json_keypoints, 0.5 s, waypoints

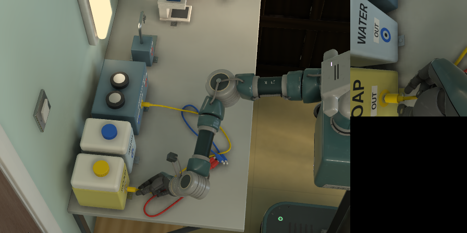R 623 99 49, 87 32 -38, 0 -77 -64, 9, tips 15 30 125, 15 64 126, 6 43 74, -10 40 68, -22 39 59. Base. Camera 333 853 1736, 11 -52 -85, -99 -14 -4
{"arm": {"points": [518.7, 59.9, 94.7, 622.5, 109.8, 58.0, 622.6, 87.2, 39.4], "thumb": [14.9, 29.6, 124.6], "index": [15.4, 64.5, 125.6], "middle": [6.2, 43.3, 74.3], "ring": [-9.8, 39.8, 67.7], "little": [-21.8, 39.4, 59.1]}, "base": [0.0, 0.0, 0.000]}

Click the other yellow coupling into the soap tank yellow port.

{"arm": {"points": [518.2, 60.3, 92.4, 622.2, 107.0, 53.4, 622.3, 91.7, 40.5], "thumb": [15.0, 37.1, 124.7], "index": [15.7, 57.0, 125.8], "middle": [6.2, 44.3, 74.4], "ring": [-9.8, 39.9, 66.3], "little": [-21.4, 38.6, 59.3]}, "base": [-0.1, 0.0, 0.000]}
